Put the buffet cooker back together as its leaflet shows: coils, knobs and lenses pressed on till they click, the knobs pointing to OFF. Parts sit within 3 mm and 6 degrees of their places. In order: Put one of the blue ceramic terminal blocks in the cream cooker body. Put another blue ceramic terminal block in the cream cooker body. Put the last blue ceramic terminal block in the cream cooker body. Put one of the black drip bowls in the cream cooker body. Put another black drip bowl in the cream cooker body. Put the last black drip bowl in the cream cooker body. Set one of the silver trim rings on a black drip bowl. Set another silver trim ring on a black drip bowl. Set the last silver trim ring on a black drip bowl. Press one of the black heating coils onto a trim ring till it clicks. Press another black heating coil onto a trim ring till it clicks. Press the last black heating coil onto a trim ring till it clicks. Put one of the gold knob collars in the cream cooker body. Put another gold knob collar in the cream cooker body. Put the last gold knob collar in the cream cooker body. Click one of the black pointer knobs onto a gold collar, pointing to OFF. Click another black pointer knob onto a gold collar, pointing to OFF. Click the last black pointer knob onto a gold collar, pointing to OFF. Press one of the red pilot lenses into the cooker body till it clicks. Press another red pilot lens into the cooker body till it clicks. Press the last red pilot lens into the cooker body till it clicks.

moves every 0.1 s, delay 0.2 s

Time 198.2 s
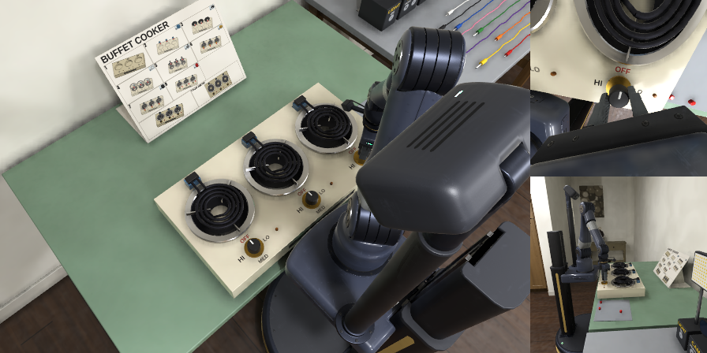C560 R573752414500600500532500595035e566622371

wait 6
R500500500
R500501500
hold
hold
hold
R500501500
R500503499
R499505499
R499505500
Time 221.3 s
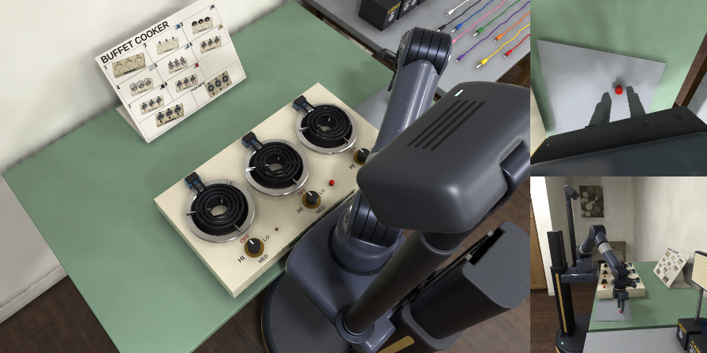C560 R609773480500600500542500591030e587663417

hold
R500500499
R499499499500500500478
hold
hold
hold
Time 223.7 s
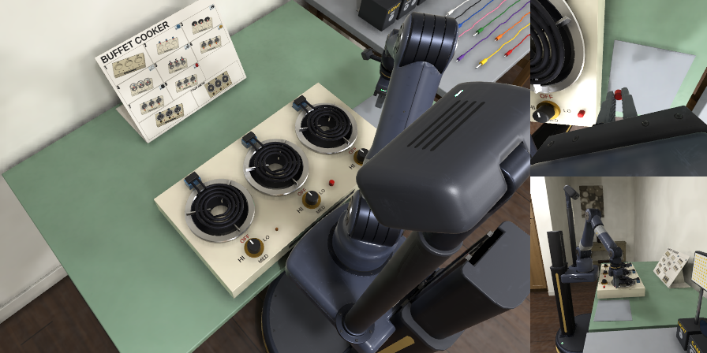C560 R588750454500600501542499591014e575635395

R459495449
R458496448
R458496448
R459495449
R459495449
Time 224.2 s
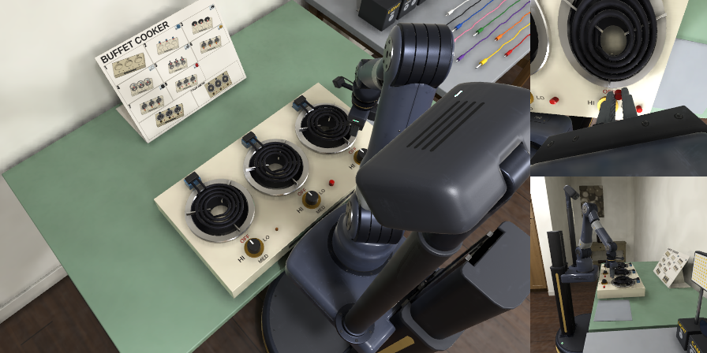C560 R563747423500600501542499591014e562622371

R459496450
R458496450
R458495450
R459495450
R459496450499500500500
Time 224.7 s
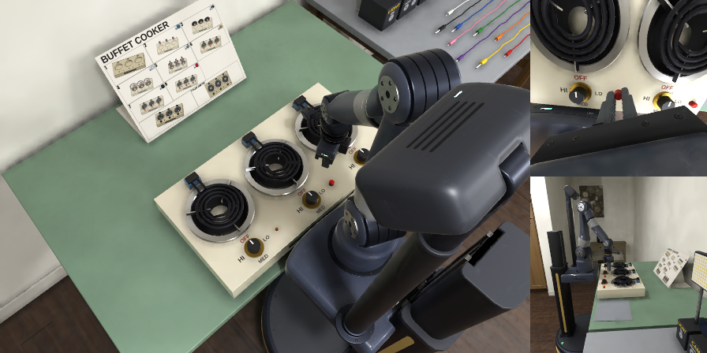C560 R540745395500600501542499591014e559617350

R458497449
R459499450
R460505452499500501500
R463512456
R472520467499500501500
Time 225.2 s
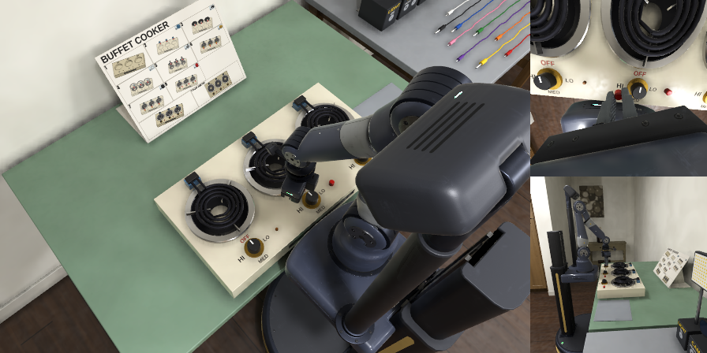C560 R520744370501600501542499591014e561617343

R482525478
R491521490
R496514497
R499507500
R500504500
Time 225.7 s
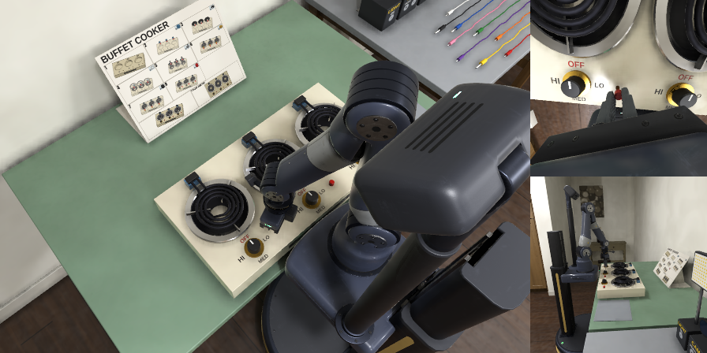C560 R509754357500600500542500591014e544619347

hold
hold
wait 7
R502500501
R502500502
hold
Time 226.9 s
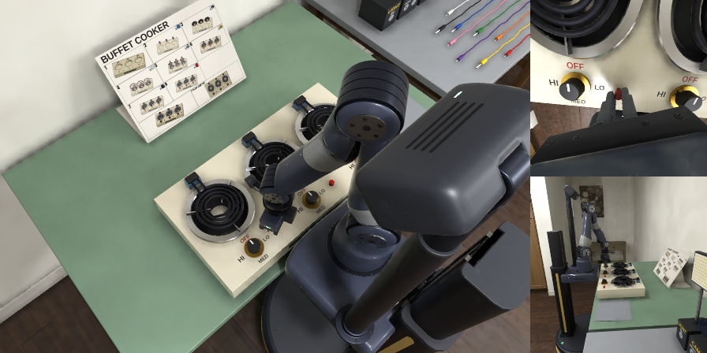C560 R509756357500600500542500591014e541620348

hold
hold
R500501500
R500503500
R501504500500500501500
R501505500
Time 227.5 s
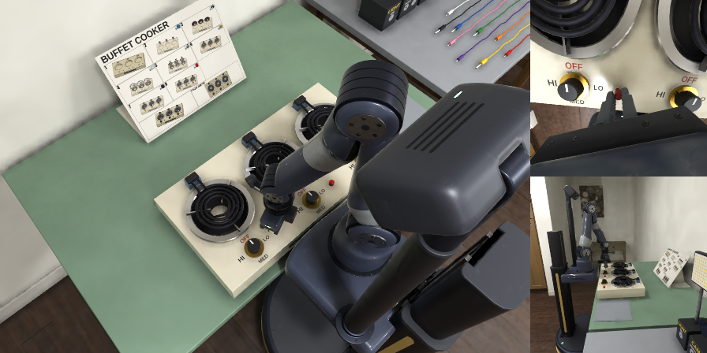C560 R509756358500600500542500591014e541620349

R501505500
R500505500
R500506500
R501507501
R501505501
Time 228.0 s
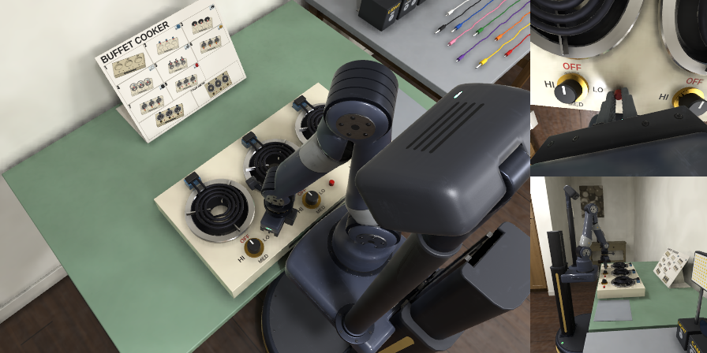C560 R509759357499600500542500591014e537621350

R501504502
hold
hold
R501502502500500500514
R501500502500500500511
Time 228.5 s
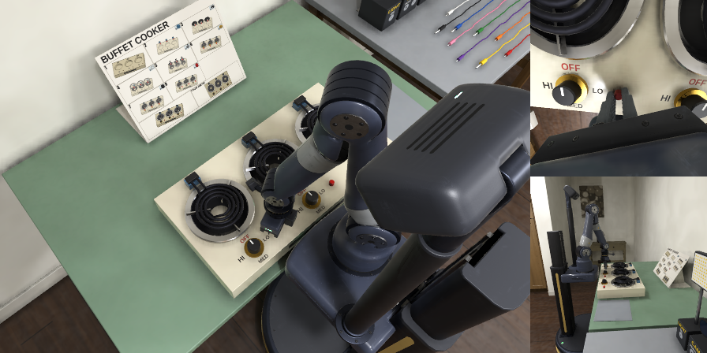C560 R509760357499600500543501590014e535621350

hold
hold
hold
R500495500
R500490500
R499477501
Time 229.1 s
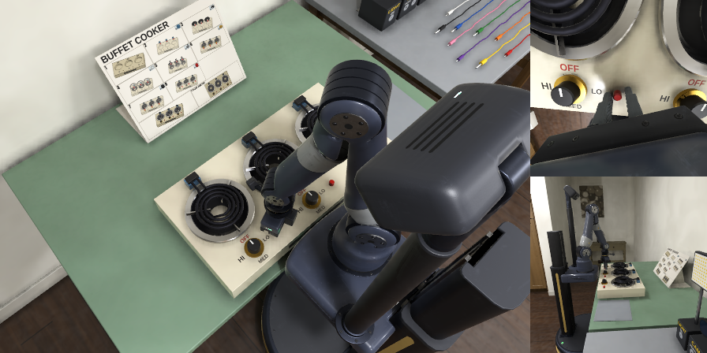C560 R509760358499600500543501590025e535621350

R497464501
R495455502
R492453503500500500540
R491459503500500499540
R492466503500500499540
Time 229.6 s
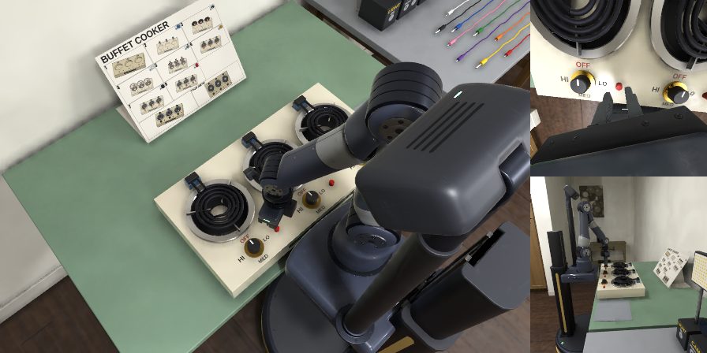C560 R508745358499600500543501591025e555617345

R494476502500500500540
R497486502500500500540
R499494501500500500540
R500498501500500500540
R500500500500500500537
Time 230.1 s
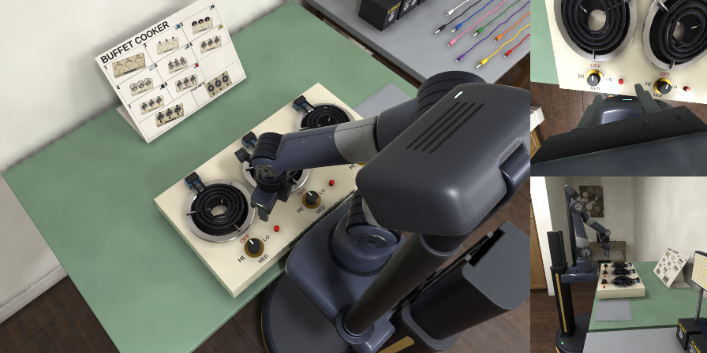C560 R504729359499600500542500591068e568617341

hold
hold
hold
hold
hold
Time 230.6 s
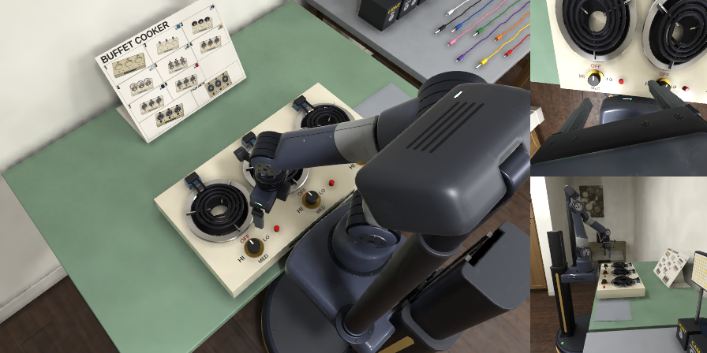C560 R504728359499600500542500591109e568617341

hold
hold
hold
hold
hold
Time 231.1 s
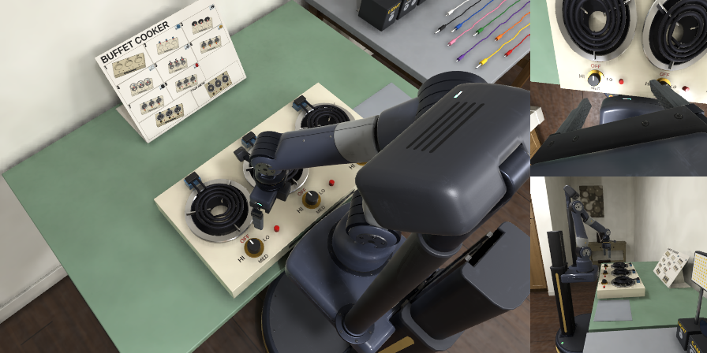C560 R504728359499600500542500591109e568617341

hold
hold
hold
hold
hold
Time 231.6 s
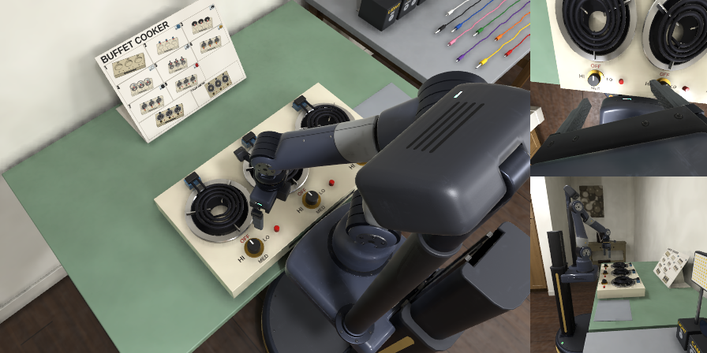C560 R504728359499600500542500591109e568617341

done
